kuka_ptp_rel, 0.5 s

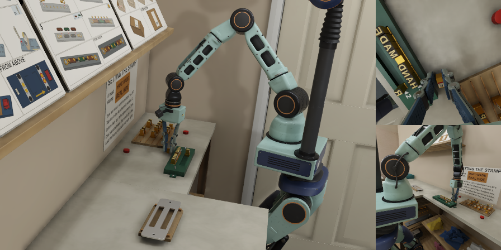R joints 11 38 29 111 -29 38 125, 479 97 850, 0 0 -100, 100 2 0, 19. Torso joints 346. Base. Camera -293 1864 1665, 34 -87 -35, -91 -40 10

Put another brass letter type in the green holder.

PTP_REL {A1 -0.21, A2 0.26, A3 -0.26, A4 0.06, A5 -0.15, A6 -0.34, A7 0.14}
GRIP(10.0)
